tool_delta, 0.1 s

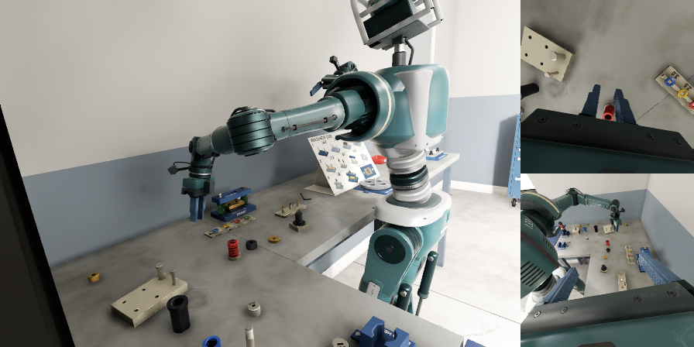R 265 -5 1219, -62 44 -65, -76 -11 64, 110. L -218 324 821, -18 98 -11, 32 17 93, 26. Base. Camera 461, -2 24 97, 100 8 0

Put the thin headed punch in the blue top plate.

R500500500 L491450507502502466500 B500500500
